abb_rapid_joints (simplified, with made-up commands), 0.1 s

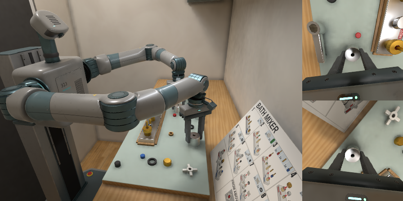R joints 93 10 -93 68 -86 89 -67, 708 -9 52, 0 0 -100, -82 -58 0, 51. L joints 98 49 -99 104 94 -86 -20, 603 285 53, 0 0 -100, -97 -26 0, 51. Torso joints 600. Base. Camera 713 -698 556, -25 87 -42, 97 25 -5
T_ROB_R: MoveAbsJ [93.2,9.6,-92.8,67.7,-86.2,88.9,-67.3], v10, fine, tool0;
T_ROB_R: g_MoveTo 51.2;
T_ROB_L: MoveAbsJ [98.1,48.5,-98.5,103.8,94.1,-86.3,-20.3], v10, fine, tool0;
T_ROB_L: g_MoveTo 51.4;
Set_torso [599.9];
Set_base [0.0,0.0,0.0];

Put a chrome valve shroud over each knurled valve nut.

T_ROB_R: MoveAbsJ [93.4,9.5,-92.7,67.6,-86.0,89.2,-67.3], v10, fine, tool0;
T_ROB_R: g_MoveTo 46.4;
T_ROB_L: MoveAbsJ [98.4,48.5,-98.4,103.7,94.5,-86.5,-20.4], v20, fine, tool0;
T_ROB_L: g_MoveTo 46.4;
